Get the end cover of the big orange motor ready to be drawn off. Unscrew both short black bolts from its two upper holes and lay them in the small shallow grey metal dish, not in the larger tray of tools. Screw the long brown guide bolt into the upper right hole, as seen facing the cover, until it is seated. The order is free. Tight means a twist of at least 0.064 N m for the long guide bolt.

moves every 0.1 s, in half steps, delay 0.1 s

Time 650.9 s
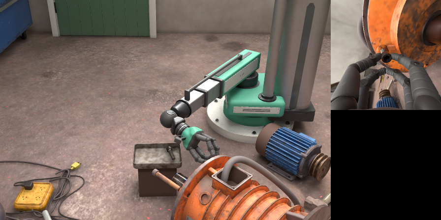C531 R539727541566522429455588486016t520486645i518517647m482505643r482495643e513713605

R489516493436474576500
R489512491434474576500
R487510489434474576500
R487506487434472576500
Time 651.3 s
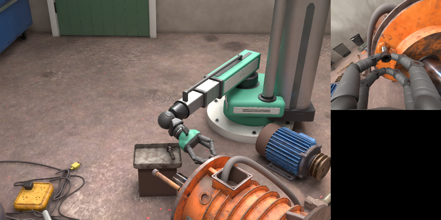C531 R537729540566526430426533442015t519485645i518516646m482505643r482495643e511713603

R489504487437474569500t499518493i500473487m500482490r500519490
R493502491460484543500t500507497i500491497m500493497r500507497
Rt500500499i500501501m500501500r500499500
Rt500499499i500503501m500502500r500498500
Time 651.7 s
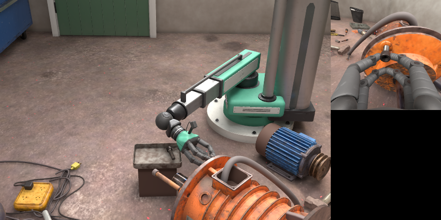C531 R534729538566527430436472429016t519484647i518515646m482505643r482495643e509713601

Rt500498499i500504501m500503500r500497500
Rt500497500i500504500m500504500r500496500
Rt499495500i500505500m500510502r500490502
Ri500503500m500511503r500489503
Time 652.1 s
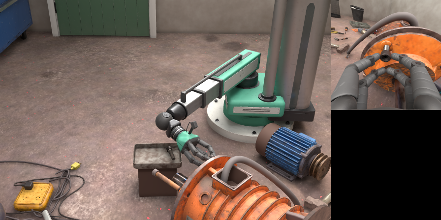C531 R534730538566527430436471429023t519481646i518520647m482509643r482491643e509713601

Rt499499500m500510502r500490502
Rm500507501r500493501
R500500502504502496500t500501501m500504501r500496501
R505502506529512471500
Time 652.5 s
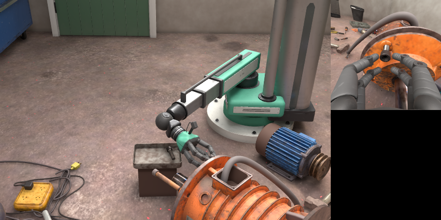C531 R534730538566527430436471429029t518478646i518522647m482520646r482480646e509713601

R509502509554522444500
R513500511565526430500
R513496511566528426500
R511494509566528426500
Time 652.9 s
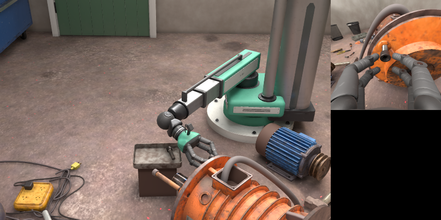C531 R536730539566527430425519437028t518478647i518522647m482522647r482478647e511713602

R511492507566528424500
R511490505566526424500
R511488505564524424500
R506486501564524422500
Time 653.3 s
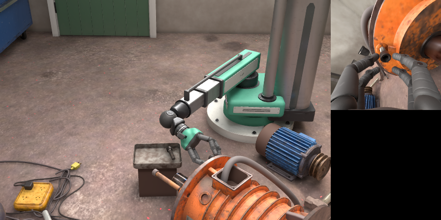C531 R539728541566524429446581478028t519478647i518522647m482522647r482478647e513713604

R504486500564522422500
R502486498564520422500
R500486496564520422500
R495486492566518422500
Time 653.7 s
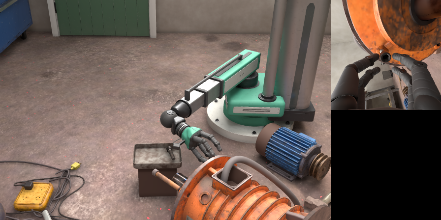C531 R540725541567519428502596528028t519478647i518522647m482522647r482478647e513713605

R493488491566516420500
R491490491566516422500
R491492491562514429500t500505500i500496500m500496500r500505500
R495496494540508457500t500506500i500495500m500495500
